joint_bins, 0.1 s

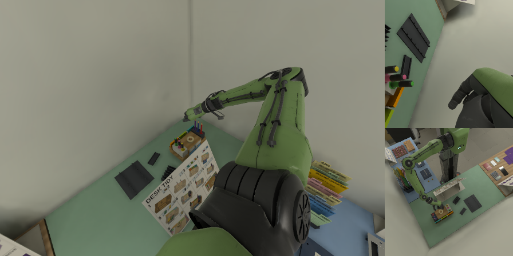R joints -38 99 88 24 26, 498 -488 310, 60 -24 -76, 35 94 -1, 40, tips 15 9 124, 15 84 125, 7 43 74, -10 40 66. Torso joints 849. Base. Head -49 46. Camera 103 -61 825, 46 -52 -72, -75 -66 0

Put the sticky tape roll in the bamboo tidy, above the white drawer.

128 128 128 128 128 107 128 128 128 128 128 128 128 128 128 128 128 128 136 128 128 128 128 128
